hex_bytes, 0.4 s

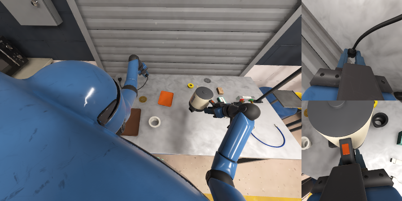R 360 588 346, -26 81 52, 90 0 44, 24. L -43 678 776, 37 89 28, -77 46 -44, 26. Base. Head 43 54. Camera 1609, 0 81 58, 100 0 0

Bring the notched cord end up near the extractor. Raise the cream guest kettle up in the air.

AC17D883A78E802893FFF9467077DAA0E9C5590FFF800800800800800
